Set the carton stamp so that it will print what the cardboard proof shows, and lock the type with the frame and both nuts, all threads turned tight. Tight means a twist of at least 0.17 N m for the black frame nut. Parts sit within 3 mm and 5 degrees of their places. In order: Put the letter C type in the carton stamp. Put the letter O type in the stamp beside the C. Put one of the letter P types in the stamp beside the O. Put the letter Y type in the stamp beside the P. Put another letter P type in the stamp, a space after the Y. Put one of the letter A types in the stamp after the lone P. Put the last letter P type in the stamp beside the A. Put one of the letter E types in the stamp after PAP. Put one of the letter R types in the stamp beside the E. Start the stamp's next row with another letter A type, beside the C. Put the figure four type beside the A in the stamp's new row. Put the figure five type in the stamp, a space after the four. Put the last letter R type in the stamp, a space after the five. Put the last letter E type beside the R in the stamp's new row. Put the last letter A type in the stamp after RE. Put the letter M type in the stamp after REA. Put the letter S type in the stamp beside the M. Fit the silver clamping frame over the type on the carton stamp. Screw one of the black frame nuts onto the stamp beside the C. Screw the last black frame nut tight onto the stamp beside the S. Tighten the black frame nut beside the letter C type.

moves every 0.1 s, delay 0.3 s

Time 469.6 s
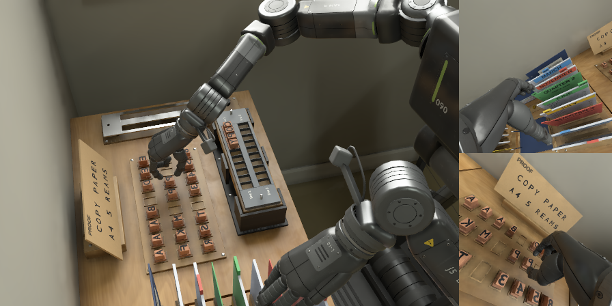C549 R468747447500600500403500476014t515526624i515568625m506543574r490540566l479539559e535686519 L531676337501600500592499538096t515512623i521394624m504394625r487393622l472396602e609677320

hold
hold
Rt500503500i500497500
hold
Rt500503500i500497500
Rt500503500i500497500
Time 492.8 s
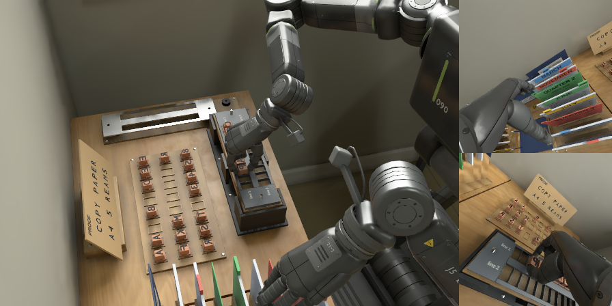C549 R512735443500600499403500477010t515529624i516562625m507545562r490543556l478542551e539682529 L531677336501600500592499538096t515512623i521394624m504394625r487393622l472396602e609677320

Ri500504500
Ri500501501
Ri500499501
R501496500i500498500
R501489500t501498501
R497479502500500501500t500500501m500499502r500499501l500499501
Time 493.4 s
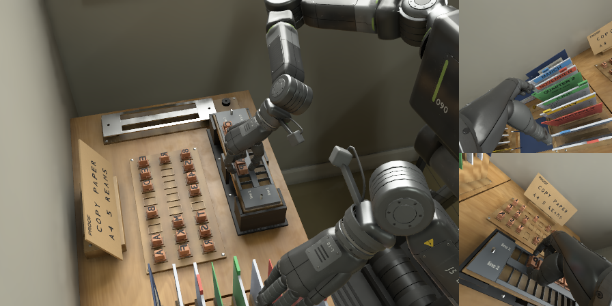C549 R512735443500600500403500477016t515526624i515569625m507545562r490543556l478542551e539682529 L531677337501600500592499538096t515512623i521394624m504394625r487393622l472396602e609677320

R489471505t500502500m500498506r500499502
R475474509i500501500m500498507r500498506l501498505
R459487514m500499507r500499504l501499504
R448499518r500497504l501499506
R444505520m500501505r500498503
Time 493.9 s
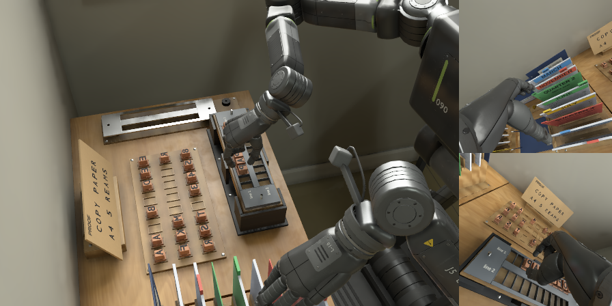C549 R510729444500600500403500477016t515525625i515567625m507544564r490542557l478541551e538679530 L531677337501600500592499538096t515512623i521394624m504394625r487393622l472396602e609677320

R444506520m500500502r500499503l500499504
R444506520500499500500m500500502r500500502l500500502
R444505519
R445505519r500501501
R447508518r500501501
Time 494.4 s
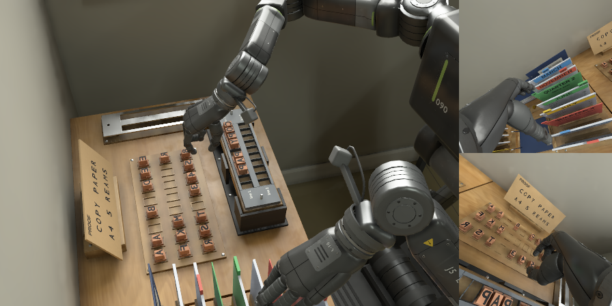C549 R486727452500600500403500477014t515526624i515568625m507543573r490539563l479539558e539677532 L531677337501600500592499538096t515512623i521394624m504394625r487393622l472396602e609677320

R448512518r500501501
R457519514500499501500
R471527509r500500501
R485530504
R495526501
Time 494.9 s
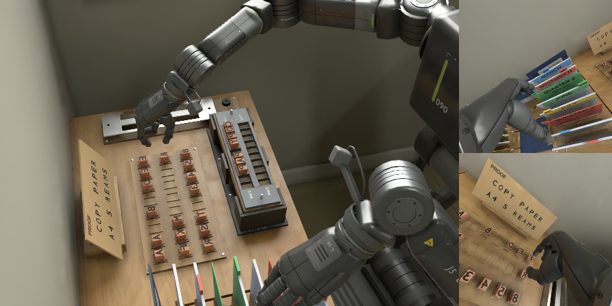C549 R458732461501600500403501476014t515526624i515568625m507543574r490540565l478539560e536678525 L531676337501600500592499538096t515512623i521394624m504394625r487393622l472396602e609677320

R500517500
R502508499
hold
hold
hold
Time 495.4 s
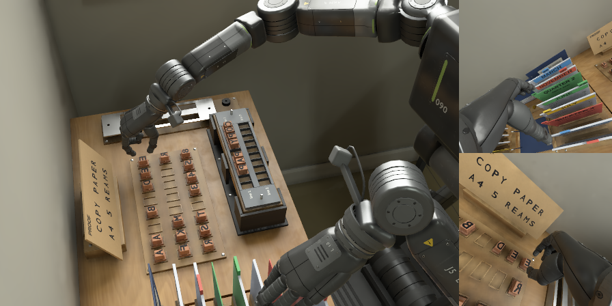C549 R450744463501600500403501475014t515526624i515568625m507543574r490540566l479539560e534683518 L531677337501600500592499538096t515512623i521394624m504394625r487393622l472396602e609677320

R500505500500501501500
R500511500
R500515500
R501511499
R502506498
hold
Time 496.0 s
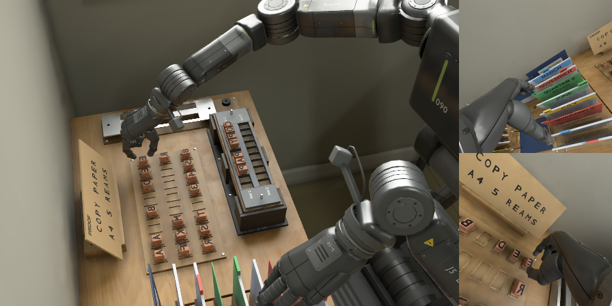C549 R450747463500600500403500476014t515526624i515568625m507543574r490540566l479539560e534684518 L531676337501600500592499538096t515512623i521394624m504394625r487393622l472396602e609677320

R501499500
hold
hold
Rt500504500i500496500
hold
Ri500496500
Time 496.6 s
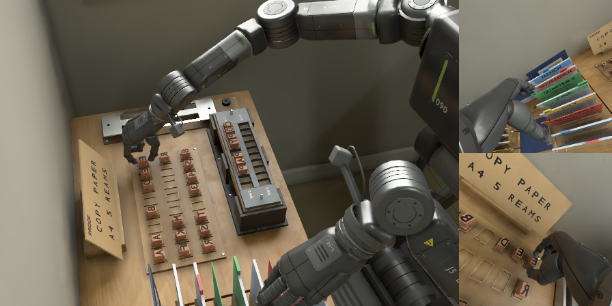C549 R449751463500600500403500476014t515526624i515568625m507543574r490540566l479539560e534686517 L531676337501600500592499538096t515512623i521394624m504394625r487393622l472396602e609677320

Rt500503500i500496500
Rt500503500i501496500
Rt500501500i500497500
Rt500504499i500495499r500500499
Rt500509497i501490497m500500498r500500497l500500497
Rt501514496i502487495m500500497l501500497
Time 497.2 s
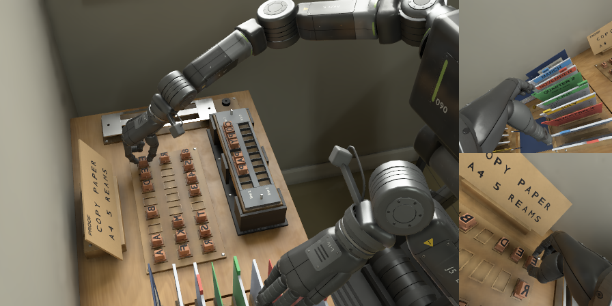C549 R449751463499600500403500476008t515530624i516563626m507543574r490540566l479539560e534686517 L531676337501600500592499538096t515512623i521394624m504394625r487393622l472396602e609677320

Rt501513496m500500497r500500497
Rt501514496i502487496m500500497r500500497l501501498
Rm500500497r500500497l501500498
Rm500500497r500500497l500500498
Rm500500497r500500497l500500498
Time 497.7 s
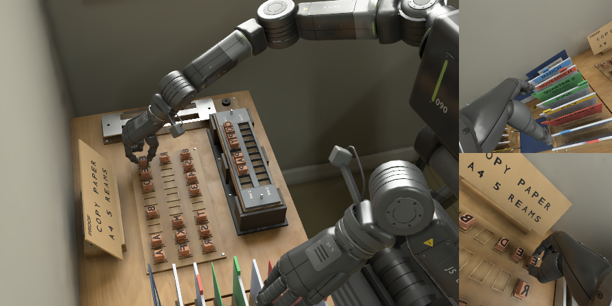C549 R449751463500600500403500476006t515531624i516561625m507543571r490540563l479539557e534686517 L531677337501600500592499538096t515512623i521394624m504394625r487393622l472396602e609677320

R501495500
R501487500t502514496m500500497r500501498l500501498
R501476500
R501465500
R504456499m500501498r499501499l500501498
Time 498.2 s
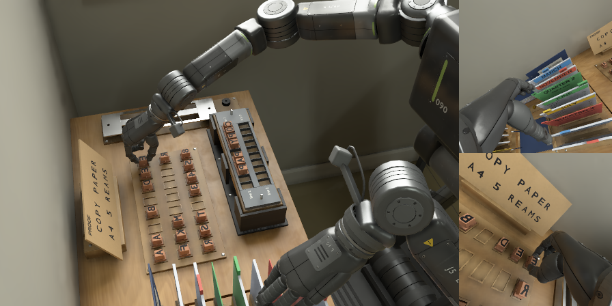C549 R449750463500600500403500476006t515532624i515561625m507543566r490540559l479540554e534685517 L531677337501600500592499538096t515512623i521394624m504394625r487393622l472396602e609677320

R509451497
R520453493
R533461488i502486495m500501499r500501499
R543475483e506487517
R549487481
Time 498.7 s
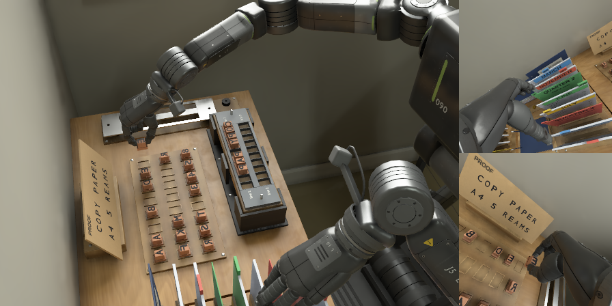C549 R451731462499600500403499476006t515532624i515561625m507544563r490541557l478542551e534678521 L531676337501600500592499538096t515512623i521394624m504394625r487393622l472396602e609677320

R552496480500501499500
R553499479
R552500479
R552500479
R552500479
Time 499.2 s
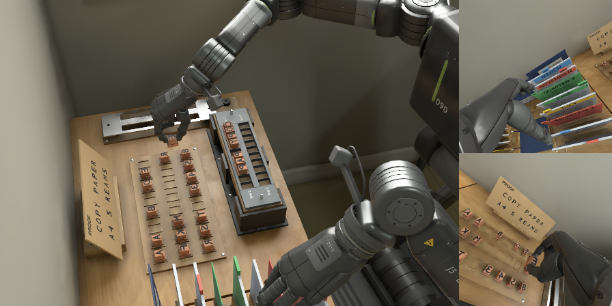C549 R474722454499600500403499477006t515532624i515561625m507545563r490542556l478542551e537673529 L531677337501600500592499538096t515512623i521394624m504394625r487393622l472396602e609677320

R553500479
R552501480501500499500
R548501481
R539507484
R526517489500500500500
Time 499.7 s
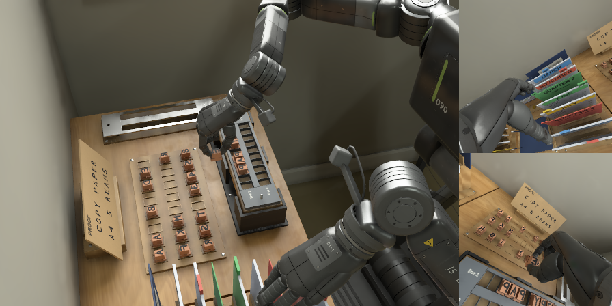C549 R499722444499600500403499477006t515532624i515561625m507545562r490542556l478542551e537674529 L531677337501600500592499538096t515512623i521394624m504394625r487393622l472396602e609677320

R514522494
R506519498
R502512500
hold
hold
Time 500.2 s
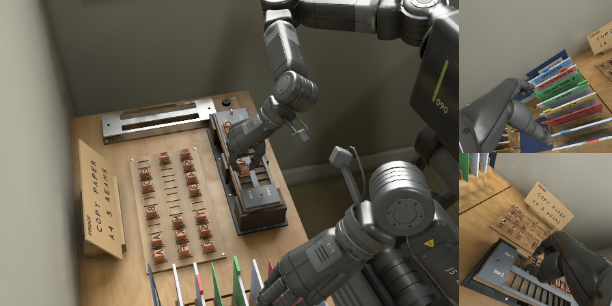C549 R513729438499600500403499477006t515532624i515561625m507545562r490542556l478542551e535679523 L531677336501600500592499538096t515512623i521394624m504394625r487393622l472396602e609677320

hold
R500499500500499500500
R500500500
R500502501500499500500
R501504501
R501505501
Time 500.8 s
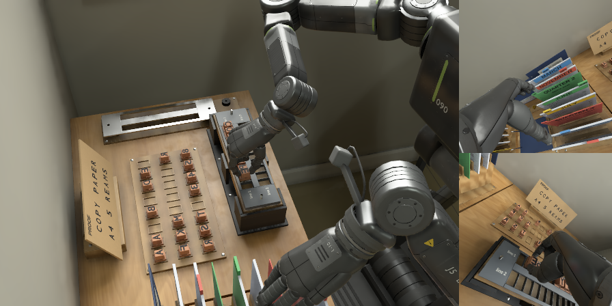C549 R513732438500600501403500476006t515532624i515561625m507545562r490542556l478542551e536680523 L531677337501600500592499538096t515512623i521394624m504394625r487393622l472396602e609677320

R501505500
R501504500
R501503500
R501502500
R502501500
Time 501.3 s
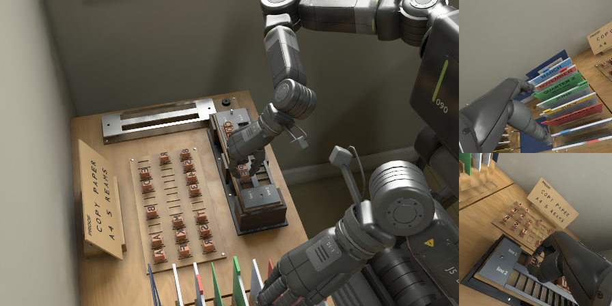C549 R513734438500600501403500476006t515532624i515561625m507545562r490542556l478542551e536681524 L531677337501600500592499538096t515512623i521394624m504394625r487393622l472396602e609677320

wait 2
Rt501507498i501493498
Rt501500500i500499500
Rt500499500i500501500
Rt500498500i500501500
Rt500498500i500502500
Rt500497500i500502500
R501499501t500497500i500504500
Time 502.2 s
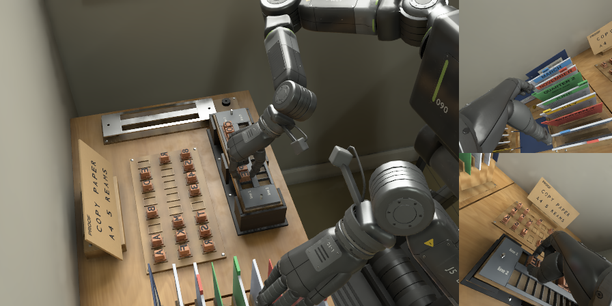C549 R514735438499600500403500476009t515530624i515562625m507545562r490542556l478542551e536682524 L531677337501600500592499538096t515512623i521394624m504394625r487393622l472396602e609677320

Rt500498500
hold
Rm500499502r500499501l500499501
Rm500499505r500498503
Rl500499501
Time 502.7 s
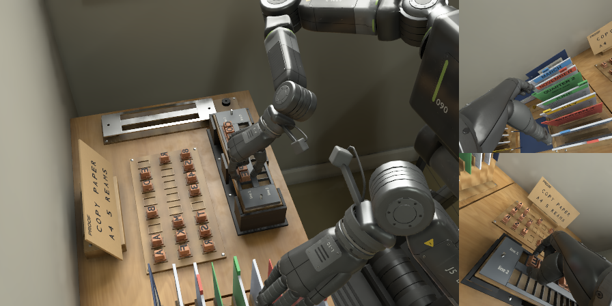C549 R514735438500600501403500476014t515527624i515566625m507545562r490542556l478542551e536682524 L531677337501600500592499538096t515512623i521394624m504394625r487393622l472396602e609677320

R501496500l500500501
R501490500m500500502r500500503l500500502
R498481502m499501503r500500504l501499505
R493472505m499501503r500499503l501500504
R482474511m499500502r500500502l500500502
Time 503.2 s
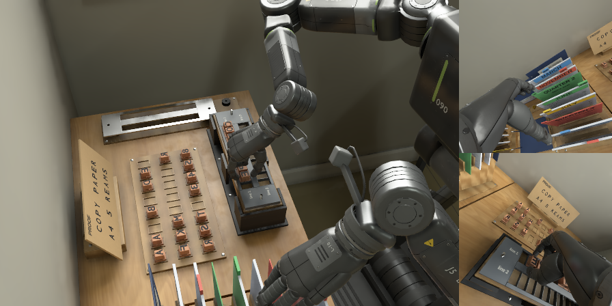C549 R514735438500600501403500476014t515526624i515567625m507544567r490540559l478541552e536682524 L531677337501600500592499538096t515512623i521394624m504394625r487393622l472396602e609677320

R468486519m500500502r500500502l500500502
R457498526m500500502r500500502
R453504529m500500502r500500502
R453506528m500500502r500500502l500500501
R453506528l500500501
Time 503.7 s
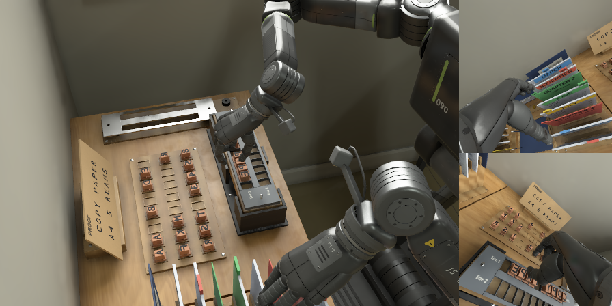C549 R504726443500600501403500476015t515526624i515568625m506544571r490540564l478540557e537676527 L531676336500600500592499538096t515512623i521394624m504394625r487393622l472396602e609677320

R454506527m500500502
R453506527
R455509526m500499501l501499501
R458514525
R467521519
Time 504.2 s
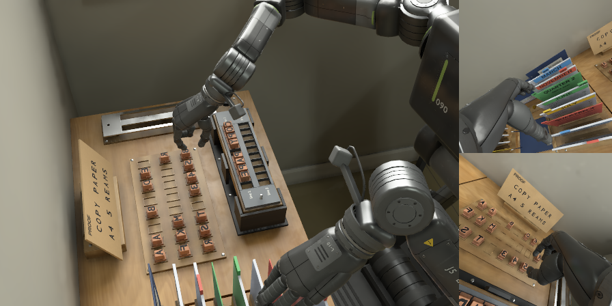C549 R480729457500600501403500476014t515526624i515568625m506544574r490540566l478540559e540676534 L531677337501600500592499538096t515512623i521394624m504394625r487393622l472396602e609677320

R479527512
R491528505
R498523502
R501515499
hold
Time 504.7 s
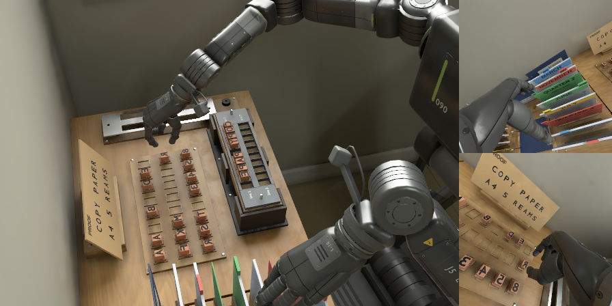C549 R463739466500600501403500476014t515526624i515567625m506543574r490540566l479539560e539678531 L531677337501600500592499538096t515512623i521394624m504394625r487393622l472396602e609677320

R501501500
hold
hold
R501505501499500500500
R501512501
R501514501
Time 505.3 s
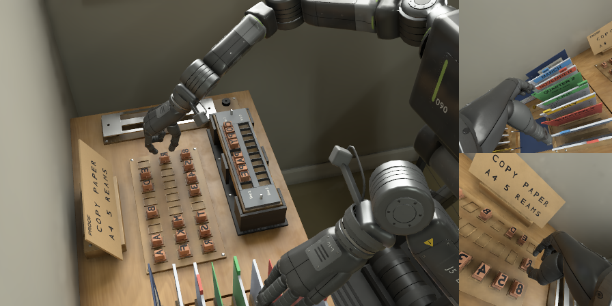C549 R463745466500600501403500476014t515526624i515567625m506543574r490540566l479539560e539681530 L531676337501600500592499538096t515512623i521394624m504394625r487393622l472396602e609677320

R501512499
R501507499
hold
hold
hold
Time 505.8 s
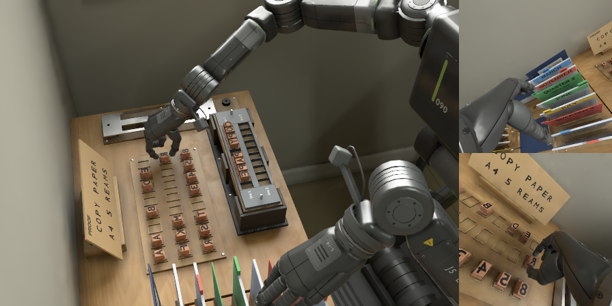C549 R463751466500600500403500476014t515526624i515567625m506543574r490540566l479539560e539683529 L531677337501600500592499538096t515512623i521394624m504394625r487393622l472396602e609677320

Rt500504500i500495500
hold
Rt500504500i500495500
Rt500504500i500495500
Rt500499500i500499500
Rt501505499i501494498m500500499r500501499l500500499
Rt501510497i502489496m500500497r500500497l500500497
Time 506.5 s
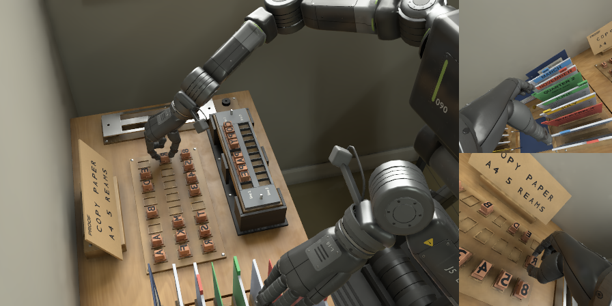C549 R463751466500600500403500476009t515530624i515563626m506543574r490540566l479539560e539684529 L531676337501600500592499538096t515512623i521394624m504394625r487393622l472396602e609677320

Rt501515495i502487495l501500497
Rm500500497r500500497
Rt501514496i502488496m500500497r500500497l501501497
Ri502487496m500500497r500500497
Rm500500497r500500497l500500498
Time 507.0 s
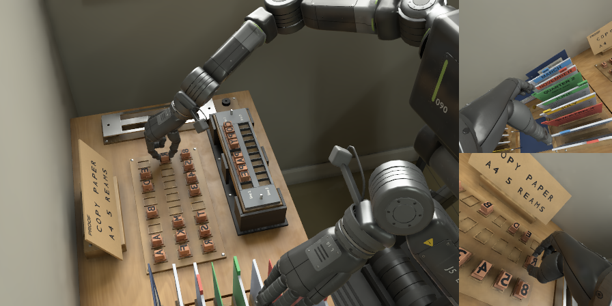C549 R463751466500600500403500476006t515531624i516561625m506543572r490540564l479539557e539684529 L531677337501600500592499538096t515512623i521394624m504394625r487393622l472396602e609677320

R501494500m500500497r500500497l500500498
R501486500
R501475500m500500497r500501498l500501498
R501463500
R504454498e499480506
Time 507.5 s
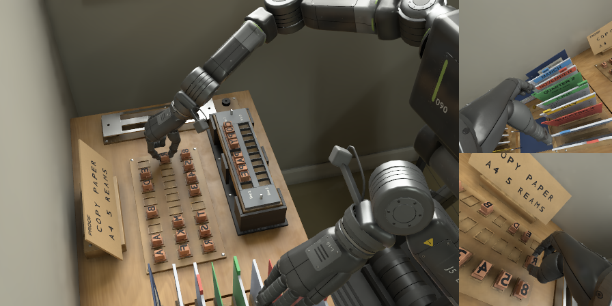C549 R463751466500600500403500476006t515532624i516561625m506544567r491540560l479539554e539683529 L531677337501600500592499538096t515512623i521394624m504394625r487393622l472396602e609677320

R510448494m500501498r499501499l500501499e500478507
R521454487
R533465480
R542478473r500501499
R546489470
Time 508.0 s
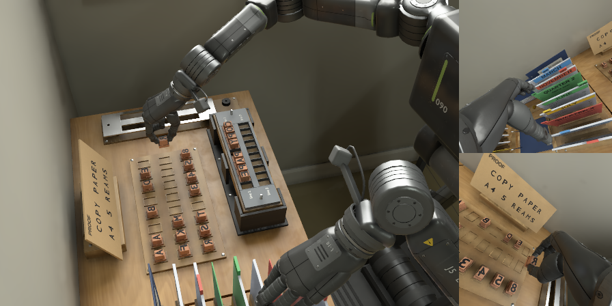C549 R464733465499600500403499476006t515532624i516561625m507544564r490541557l479541552e539676532 L531676337501600500592499538096t515512623i521394624m504394625r487393622l472396602e609677320

R548496469
R549500468
R549500469500501499500r500502499
R549500468
R548499469
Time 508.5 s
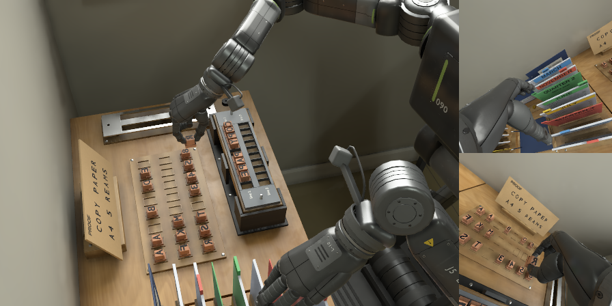C549 R484722453499600500403499476006t515532624i516561625m507545563r490542556l478541551e539673533 L531677337501600500592499538096t515512623i521394624m504394625r487393622l472396602e609677320

R546500470
R539506476
R526517484
R514522491
R506520496
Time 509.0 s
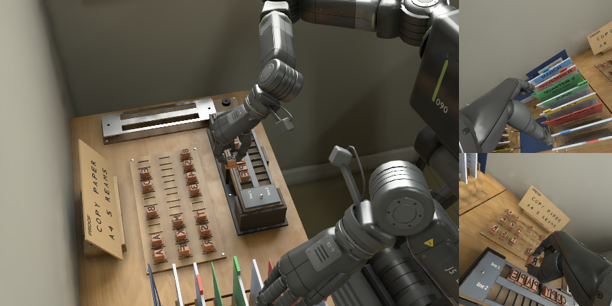C549 R508723438500600499403500477006t515532624i516561625m507545563r490543556l478541551e535676524 L531677337501600500592499538096t515512623i521394624m504394625r487393622l472396602e609677320

R502512499
R501505501
hold
hold
hold
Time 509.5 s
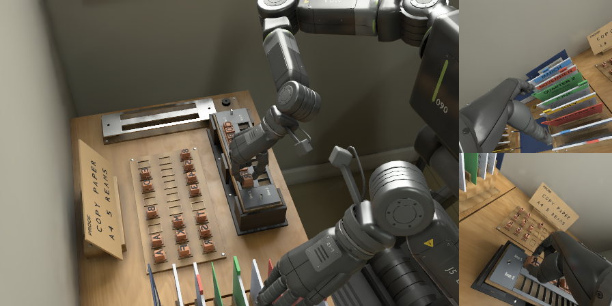C549 R515731433500600500403500477006t515532624i516561625m507545563r490543556l478541551e534681519 L531677336501600500592499538096t515512623i521394624m504394625r487393622l472396602e609677320

R500500500501501500500
R499501500
R500502500500501500500
R500503501
R501504501
R501505501
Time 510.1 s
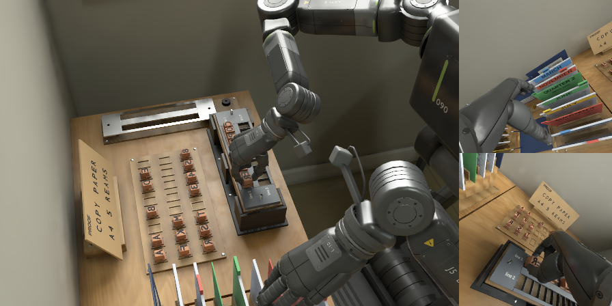C549 R515732433500600500403500477006t515532624i516561625m507545563r490543556l478541551e534681518 L531677336501600500592499538096t515512623i521394624m504394625r487393622l472396602e609677320

R501505501
R501504501
hold
R502501501
hold
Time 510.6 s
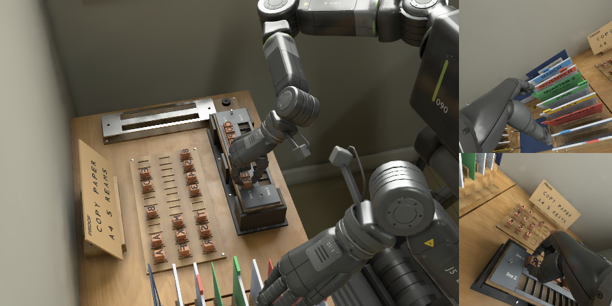C549 R515735433500600500402500478006t515532624i516561625m507545563r490543556l478541551e534682518 L531677336501600500592499538096t515512623i521394624m504394625r487393622l472396602e609677320

hold
Rt502510497i501490497
Rt500503499i500497499
R501500500t500499500i500501500
Rt500499500i500501500
Rt500498500i500501500
Rt500498500i500502500
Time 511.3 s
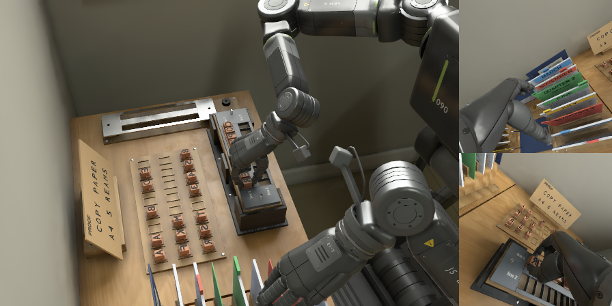C549 R515735433500600500402500478007t515531624i515562625m507545563r490543556l478541551e534682518 L531677336501600500592499538096t515512623i521394624m504394625r487393622l472396602e609677320

Rt500497500i500503500
Ri500504500
Rt500499500
hold
Ri500502500
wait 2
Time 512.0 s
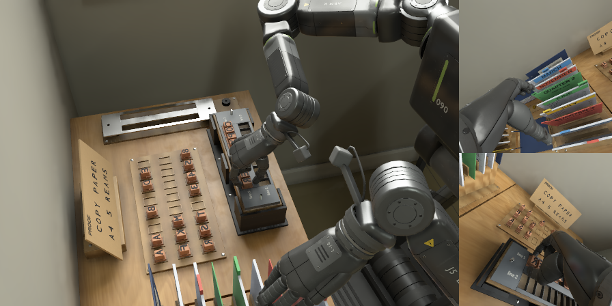C549 R515735433500600500402500478013t515527624i516565625m507545563r490543556l478541551e534683518 L531677336501600500592499538096t515512623i521394624m504394625r487393622l472396602e609677320

R501493501
R500486500i499503500m500499511r500497510l501498508
R495476498t501505499i500497499m500499510r500497509
R488471494t501510498i501491498m500500505r500498505l500499504
R474478486t500499500i500501500m499500503r500500503l500500503
R462492479t500502500i500499500m500500501r500500501l500500501
R454502475t499493502i499505502m500500502r500500502l500500502
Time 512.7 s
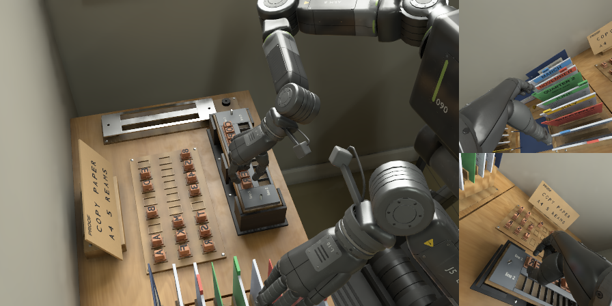C549 R514731433500600500402500478013t515528624i515568625m507543571r490541563l479539557e534680518 L531677337501600500592499538096t515512623i521394624m504394625r487393622l472396602e609677320

R452505474500499501500t500495501m500500501
R452506474
R453506474
R452506475
R453507475499499501500
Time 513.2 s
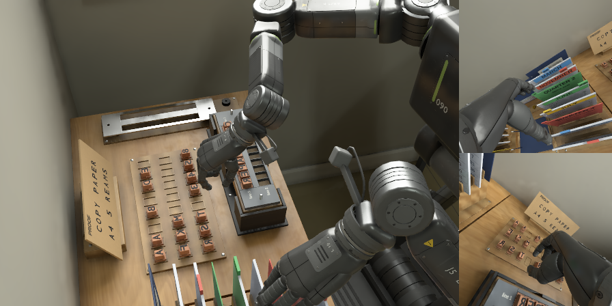C549 R496727423501600501403501478012t515528624i515567625m506543573r490540565l478539560e530678508 L531677336501600500592499538096t515512623i521394624m504394625r487393622l472396602e609677320

R455512476
R459518478
R471525485
R484529491
R494527497
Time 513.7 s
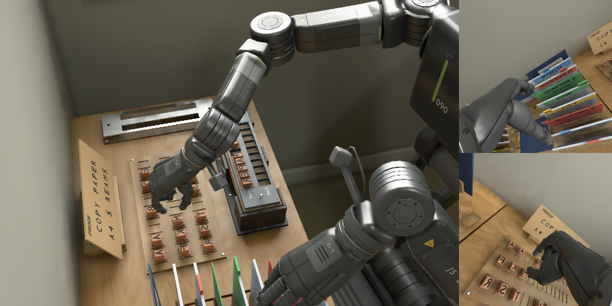C549 R472731410501600500403501476015t515526624i515568626m506543574r490540566l478539560e529678488 L531677336501600500592499538096t515512623i521394624m504394625r487393622l472396602e609677320

R499520499
R501511501
hold
hold
hold
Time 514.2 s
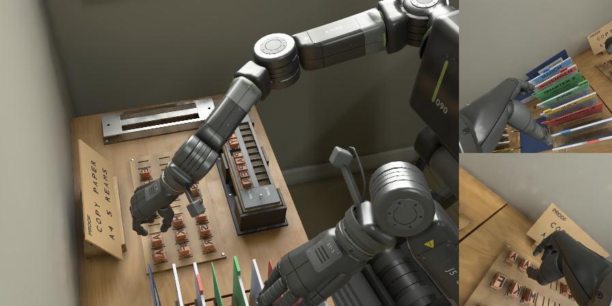C549 R464743405500600500403500476015t515526624i515568626m506543574r490540566l478539560e531683477 L531677336500600500592499538096t515512623i521394624m504394625r487393622l472396602e609677320

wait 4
R500499502
hold
hold
hold
R502506501
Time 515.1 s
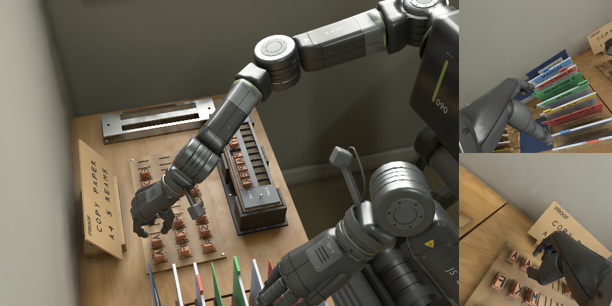C549 R464745405500600500403500476015t515526624i515568626m506543574r490540566l478539560e531684477 L531677336501600500592499538096t515512623i521394624m504394625r487393622l472396602e609677320

R502512501
R503515500
R502512499
R502506499
R501502501
hold
